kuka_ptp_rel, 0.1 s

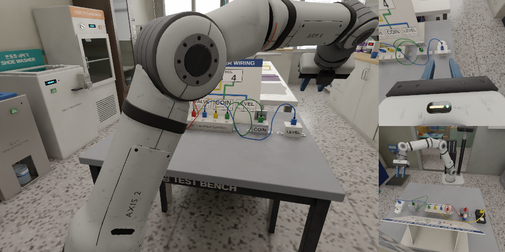R joints 55 20 70 37 61 -57, 529 -468 224, 70 -10 -71, -13 -99 0, 36. Torso joints 215. Camera -117 -192 373, 91 13 -40, 12 -99 -3

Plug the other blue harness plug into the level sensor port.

END
